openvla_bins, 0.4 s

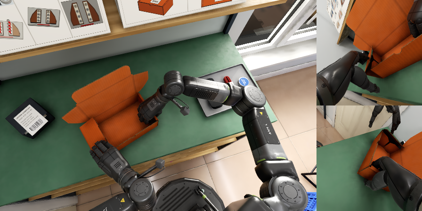R -27 56 829, -2 36 93, -83 51 -21, 17, tips 15 30 124, 21 62 124, 4 63 124, -13 66 122, -28 70 109. L -177 183 699, -45 12 88, 55 82 17, 96, tips 15 10 123, 21 -104 125, 4 -104 126, -13 -104 121, -28 -103 103. Base. Camera 1652, 3 -39 -92

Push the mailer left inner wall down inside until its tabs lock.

128 128 128 128 128 128 58 128 128 128 129 130 128 128 130 128 128 128 128 128 128 128 117 133 125 129 154 182 254 127 127 129 128 129 128 128 129 128 128 130 128 128 129 129 128 128 128
